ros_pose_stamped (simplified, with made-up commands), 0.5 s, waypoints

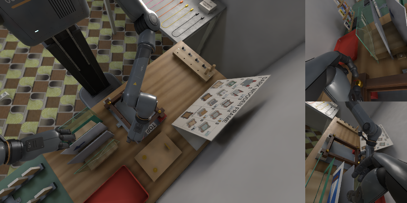R 455 -258 245, 0 1 -100, 34 94 1, 31, tips 17 23 123, 26 70 125, 6 70 124, -13 40 67. L 593 -39 84, 0 1 -100, -44 90 1, 10, tips 17 -27 107, 25 -62 109, 6 -45 64, -14 -43 56. Base. Camera 697 -61 805, -23 26 -94, 67 74 4
right_pose: {position: {x: 0.4555, y: -0.2577, z: 0.2453}, orientation: {x: -0.171, y: -0.985, z: -0.006, w: 0.001}}
right_gripper: {position: 0.0306}
right_thumb: {thumb_x: 0.0168, thumb_y: 0.0233, thumb_z: 0.1234}
right_index: {index_x: 0.0256, index_y: 0.0703, index_z: 0.1246}
right_middle: {middle_x: 0.0056, middle_y: 0.0705, middle_z: 0.1241}
right_ring: {ring_x: -0.0131, ring_y: 0.0402, ring_z: 0.0673}
left_pose: {position: {x: 0.5927, y: -0.0387, z: 0.0840}, orientation: {x: -0.225, y: 0.974, z: 0.003, w: 0.002}}
left_gripper: {position: 0.0097}
left_thumb: {thumb_x: 0.0166, thumb_y: -0.0271, thumb_z: 0.1073}
left_index: {index_x: 0.0253, index_y: -0.0616, index_z: 0.1094}
left_middle: {middle_x: 0.0056, middle_y: -0.0451, middle_z: 0.0637}
left_ring: {ring_x: -0.0136, ring_y: -0.0430, ring_z: 0.0559}
base: {forward: 0.0000, left: 0.0000, turn_left: 0.000}

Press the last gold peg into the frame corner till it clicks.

right_pose: {position: {x: 0.4553, y: -0.2577, z: 0.2453}, orientation: {x: -0.171, y: -0.985, z: -0.006, w: 0.001}}
right_gripper: {position: 0.0303}
right_thumb: {thumb_x: 0.0169, thumb_y: 0.0240, thumb_z: 0.1235}
right_index: {index_x: 0.0256, index_y: 0.0709, index_z: 0.1248}
right_ring: {ring_x: -0.0131, ring_y: 0.0403, ring_z: 0.0675}
left_pose: {position: {x: 0.5927, y: -0.0383, z: 0.0849}, orientation: {x: -0.225, y: 0.974, z: 0.004, w: 0.001}}
left_gripper: {position: 0.0059}
left_thumb: {thumb_x: 0.0174, thumb_y: -0.0310, thumb_z: 0.1074}
left_index: {index_x: 0.0255, index_y: -0.0594, index_z: 0.1084}
left_middle: {middle_x: 0.0056, middle_y: -0.0438, middle_z: 0.0749}
left_ring: {ring_x: -0.0134, ring_y: -0.0400, ring_z: 0.0667}
base: {forward: 0.0001, left: 0.0000, turn_left: 0.000}
